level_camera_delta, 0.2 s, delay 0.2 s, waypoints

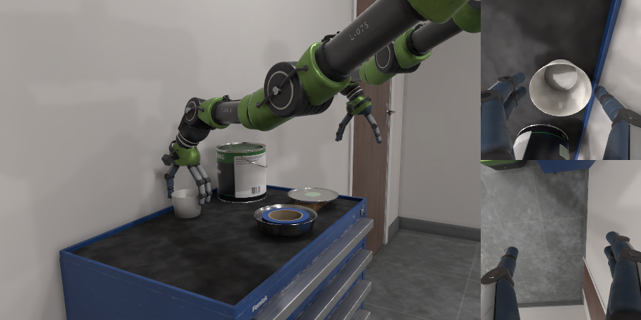R 421 256 1562, 0 100 0, -84 0 55, 126, tips 0 -75 146, 12 74 147, -12 74 147. L -154 330 1127, 0 100 0, -82 0 57, 101, tips 0 59 146, 12 -59 147, -12 -59 147. Camera 382, -1 20 98, 100 3 0

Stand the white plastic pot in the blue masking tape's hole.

R500500499500500500500 L502500500500500500501t500500500i500500500m500500500
